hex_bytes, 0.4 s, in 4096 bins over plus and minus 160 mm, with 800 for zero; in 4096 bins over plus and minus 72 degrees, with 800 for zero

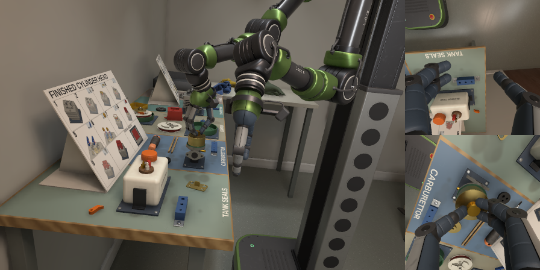R 11 308 888, -7 100 -4, -83 -8 -56, 11, tips 0 -15 143, 12 13 145, -12 13 145. L 102 250 550, 0 100 0, -22 0 -97, 68, tips 0 43 145, 12 -42 147, -12 -42 147. Base. Camera 426, 3 34 94, 100 -9 0

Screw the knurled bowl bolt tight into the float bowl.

80A80A80280379FD50FFF800800800800800800800800800800800800800800800744800800800800800800800800800800800800
